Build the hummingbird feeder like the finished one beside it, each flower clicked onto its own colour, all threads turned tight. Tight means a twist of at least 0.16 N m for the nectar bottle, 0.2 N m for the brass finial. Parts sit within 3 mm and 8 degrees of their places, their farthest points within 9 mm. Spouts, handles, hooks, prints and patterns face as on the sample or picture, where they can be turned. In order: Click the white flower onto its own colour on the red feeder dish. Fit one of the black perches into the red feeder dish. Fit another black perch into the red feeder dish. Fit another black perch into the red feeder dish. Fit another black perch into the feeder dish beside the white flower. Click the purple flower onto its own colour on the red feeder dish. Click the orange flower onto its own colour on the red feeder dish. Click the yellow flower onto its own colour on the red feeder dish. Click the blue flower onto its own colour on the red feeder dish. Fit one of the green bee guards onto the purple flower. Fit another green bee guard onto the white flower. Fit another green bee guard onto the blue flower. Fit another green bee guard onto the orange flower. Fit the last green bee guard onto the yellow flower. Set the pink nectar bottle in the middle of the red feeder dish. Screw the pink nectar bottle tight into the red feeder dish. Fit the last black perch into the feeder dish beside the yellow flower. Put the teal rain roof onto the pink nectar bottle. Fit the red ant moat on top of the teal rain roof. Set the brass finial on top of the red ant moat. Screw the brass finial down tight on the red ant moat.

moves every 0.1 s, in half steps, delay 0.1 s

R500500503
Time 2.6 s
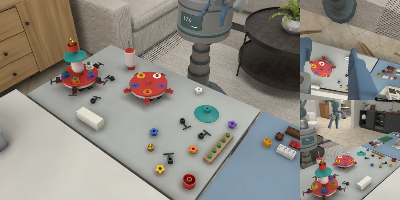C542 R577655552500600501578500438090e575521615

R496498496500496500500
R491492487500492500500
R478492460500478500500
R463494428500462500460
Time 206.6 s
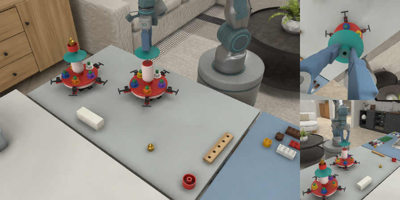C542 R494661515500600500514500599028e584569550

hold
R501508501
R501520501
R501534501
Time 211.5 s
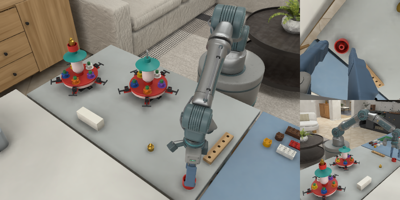C542 R533712392500600501514499599058e569609480

hold
hold
hold
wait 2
R500508506
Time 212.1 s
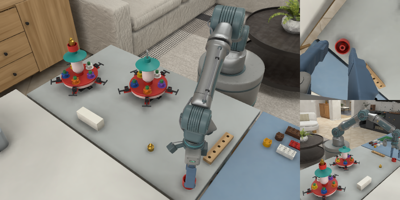C542 R533713392500600500514500599058e569610479

R500518506
R500528506
R501532504
R501532504
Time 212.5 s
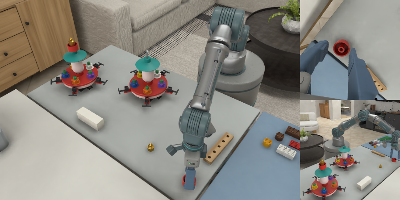C542 R533717392500600500514500599058e568611479

R500528503
R501518501
R501510499500500500460
R500504500500500500460
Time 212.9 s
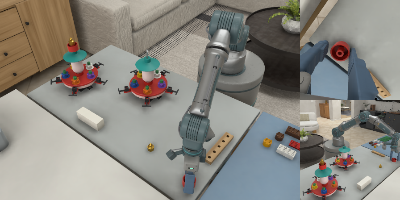C542 R533722392500600500514500599058e568614477

R500502503500500500460
R501500504500500500460
R502498506500500500490
R498486513500500500490
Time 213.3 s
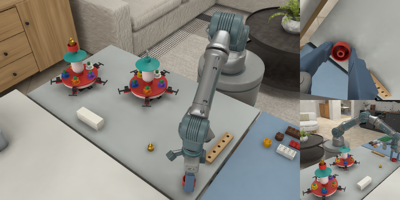C542 R532722392500600500514500599047e567614476

R493470525499500501490
R487450552
R480436577500500500500
R474430595
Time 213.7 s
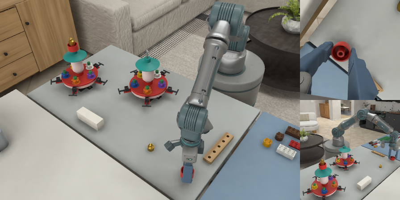C542 R530715399500600499514501599047e568608481

R471432603
R471434603
R471434603
R471436606
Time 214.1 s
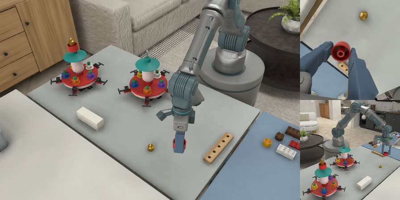C542 R524700420500600499514501599047e568592498

R471436609
R471438609
R469438607
R469440607
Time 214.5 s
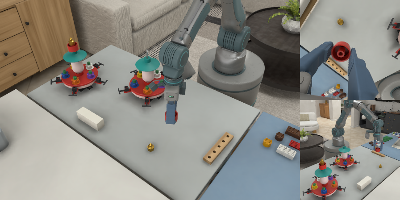C542 R517687442500600499514501599047e571581515

R471440609
R469442610
R469444610
R470446612
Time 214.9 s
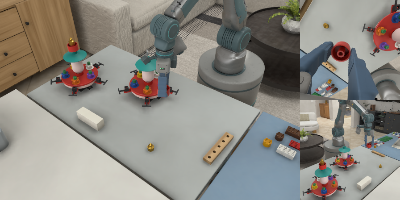C542 R510674465500600499514501599047e576574531

R469446613
R467448614
R467450614
R469454616
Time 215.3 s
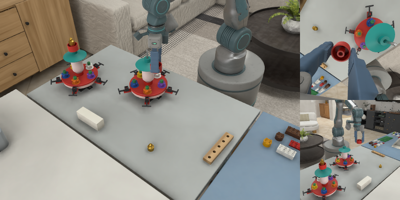C542 R503663488500600499514501599047e582570543

R469460616
R469476613
R471492603
R480512571
